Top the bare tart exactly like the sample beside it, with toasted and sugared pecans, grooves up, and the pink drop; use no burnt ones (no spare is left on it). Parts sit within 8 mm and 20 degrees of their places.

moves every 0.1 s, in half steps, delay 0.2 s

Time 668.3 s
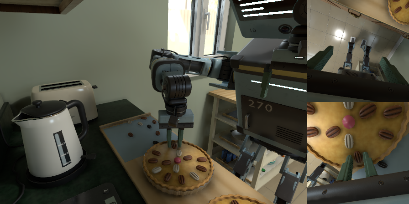C522 R516593376500600500400500496025e507531452 L587546355499600500437500577110e638507299

R468494575e496498581
R460504590e500502592
R459512591e504512590
R464522582e506518582
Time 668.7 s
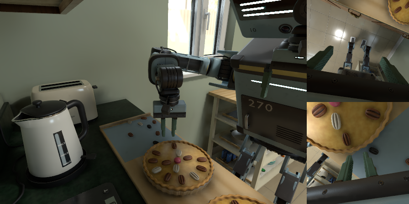C522 R510590388500600500400500496025e506530463 L587546355499600500437500577110e638506299

R472526563500502500500
R482528543
R491522523
R495510509
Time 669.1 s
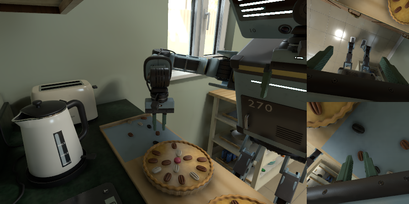C522 R503595405500600499400500497025e507533481 L587546355499600500437500577110e638507299

hold
hold
hold
R500516500501496498500
R500530500501494498500
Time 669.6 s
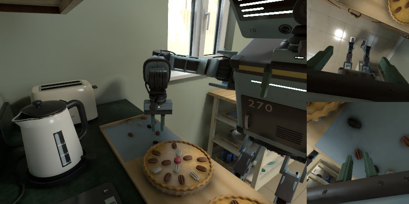C522 R502597407500600500400500497025e508535484 L587546355499600500437500577110e638507299

R500524500500496500500
hold
hold
hold
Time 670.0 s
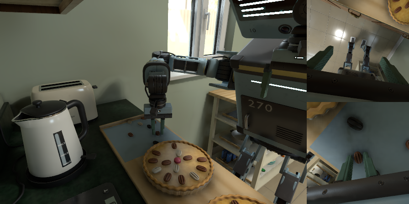C522 R502601407500600500400500494025e507537483 L587546355499600500437500577110e638507299

R500500500500500500475
hold
hold
hold
R500490500
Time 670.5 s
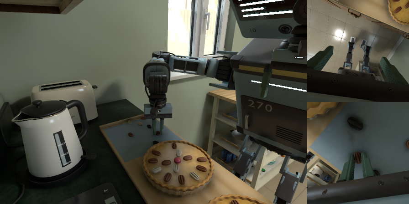C522 R502601407500600500400500494017e507537483 L587546355499600500437500577110e638507299

R500472500
R508458488500504500500
R520454470500512500500
R536460449502522501500e493470449
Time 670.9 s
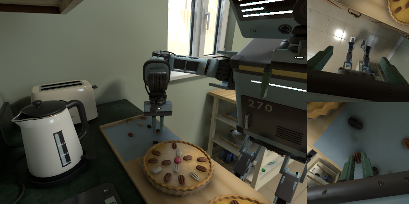C522 R502597407500600500400500495017e508536484 L587546355499600500437500577110e638507299

R547472432500528500500e493470431
R553482422500532500500e495476420
R556494419500536500500e497484414
R555500423499538502500e502488418
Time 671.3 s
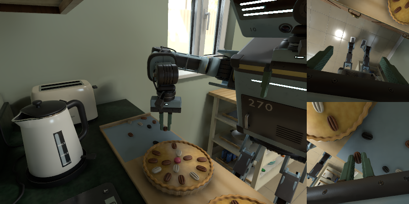C522 R511589394500600500401500512017e507530474 L587546355499600500437500577110e638506299

R550506432497536500500e505492426
R540510444498530499500
R528512458500524500500
R516508475500516500500
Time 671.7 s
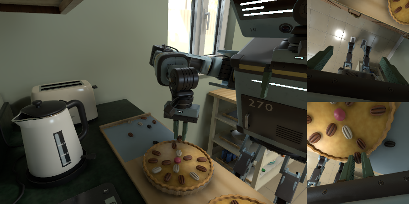C522 R523589378500600500408500539017e507527455 L587546355500600500437500577110e638506299

R506504490
hold
hold
hold
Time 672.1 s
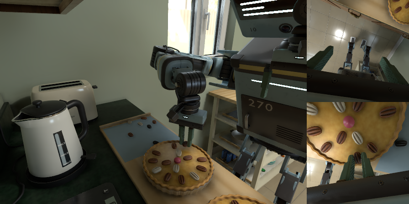C522 R526591373500600500412500548017e508528448 L587546355499600500437500577110e638506299

R502514501
R502526501
R500520500
hold
hold
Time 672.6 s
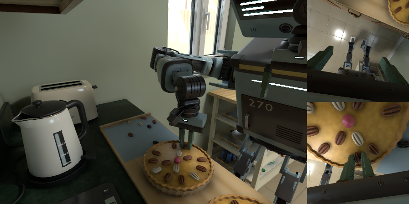C522 R526595374500600501412500547017e508529448 L587546355499600500437500577110e638506299

R500502500499498502510
R500502500500498500508
hold
hold
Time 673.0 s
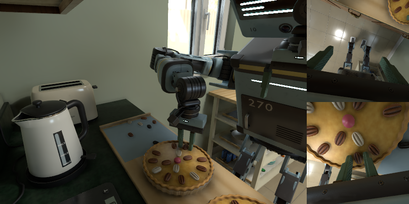C522 R526595374500600500412500547027e508529448 L587546355499600500437500577110e638506299

R499496502
R496482505
R494468513
R484472534500496500500
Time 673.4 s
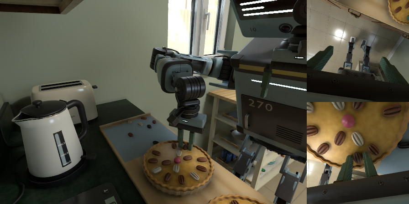C522 R526594374500600501412500547025e508530448 L587546355499600500437500577110e638506299

R475484557500490500500e492494562
R465490575500482500500e496496581
R460494584500476500500e497506592
R462500588501472498500e502514593
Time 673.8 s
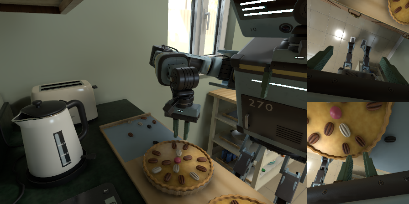C522 R521589383500600500409500542025e507528457 L587546355499600500437500577110e638506299

R460500587501468498500e507516593
R459504588500464500500e513520593
R459510588500462500500e520518588
R460514587500464500500
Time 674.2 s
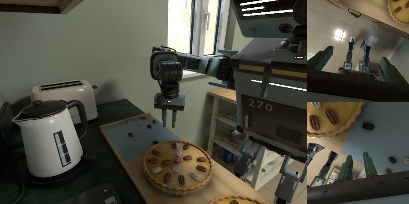C522 R512589403500600500402500520025e507530477 L587546355499600500437500577110e638506299

R461516585501466498500
R465520575503470500500
R471524565502474501500
R477524549500480500500
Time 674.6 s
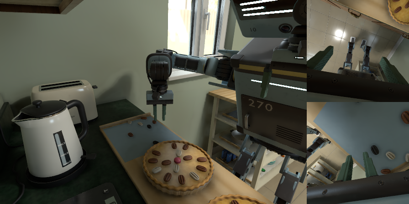C522 R503592422500600500400500493025e512535497 L587546355499600500437500577110e638506299

R486520532500486500500
R493512515
hold
R500500500
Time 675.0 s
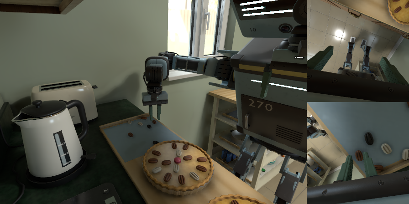C522 R499597431500600500402500480025e517539506 L587546355499600500437500577110e638506299

hold
R500502500500498500500
R500516500500496500500
R500528500500494500500
R499522502500494500500
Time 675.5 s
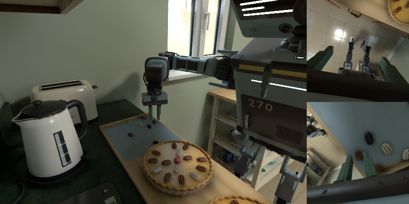C522 R499597431500600500402500478025e517540507 L587546355499600500437500577110e638506299

hold
R500500500
hold
R500500500500500500475
hold
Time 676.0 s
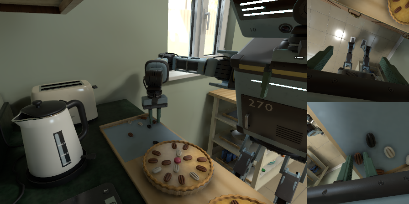C522 R498601432500600500403500475025e517541507 L587546355499600500437500577110e638506299

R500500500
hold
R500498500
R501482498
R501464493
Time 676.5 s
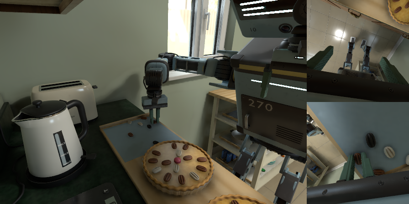C522 R498601432500600500403500475017e517541507 L587546355499600500437500577110e638506299

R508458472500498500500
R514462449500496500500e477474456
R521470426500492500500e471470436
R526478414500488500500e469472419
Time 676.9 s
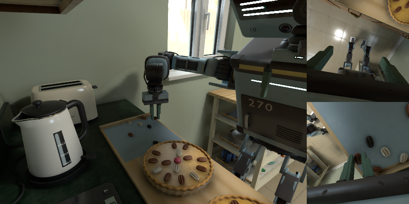C522 R500594427500600500403500474017e516539505 L587546355499600500437500577110e638506299

R528486408500484500500e471478414
R530488407500482500500e476478411
R530492407500478500500e480484407
R528494406498476499500e487486407
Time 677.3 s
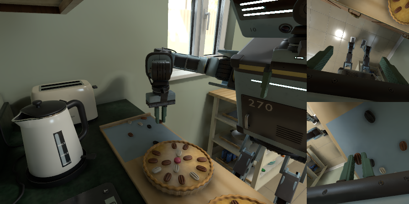C522 R506589408500600500406500465017e509533488 L587546355500600500437500577110e638506299

R528498406498476499500e493488407
R527498407500474500500
R530500407500474500500
R528502406499476502500
